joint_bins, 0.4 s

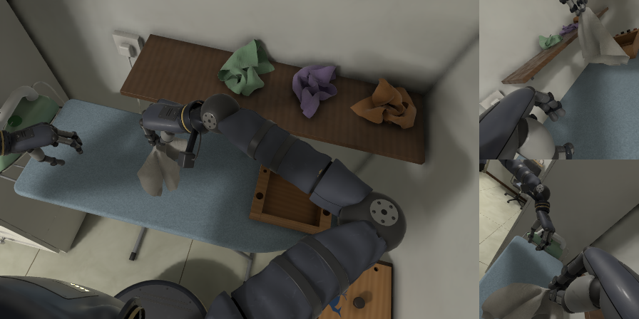R joints 90 46 -92 112 111 -39 -28, 461 -22 1192, 3 26 -97, 12 96 26, 0, tips 15 38 125, 22 49 125, 6 49 126, -10 43 56, -22 42 51. L joints -9 61 -7 120 86 -39 -25, 433 231 1053, 14 -35 -93, -70 62 -34, 42, tips 15 -18 124, 24 -75 125, 7 -75 125, -10 -40 66, -21 -39 60. Torso joints 867. Base. Camera 120 -253 1833, 47 5 -88, 22 -97 7

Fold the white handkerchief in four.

116 127 142 116 152 110 88 0 128 128 128 128 128 128 128 128 128 128 128 128 128 128 128 166 115 104 110 138 101 137 84 128 123 128 128 131 128 128 132 128 128 128 128 128 128 128 128 128 128 128
